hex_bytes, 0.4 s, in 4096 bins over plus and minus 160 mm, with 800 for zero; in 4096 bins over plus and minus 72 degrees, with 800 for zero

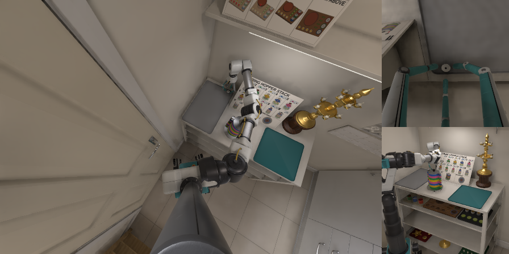R 344 988 703, 13 99 3, -42 3 91, 46, tips 0 -29 199, 26 15 200, -25 15 199. Base. Camera 1032, 0 94 33, 100 0 0

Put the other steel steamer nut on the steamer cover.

8067FA812800800800BD0800800800800800800800800800800800800
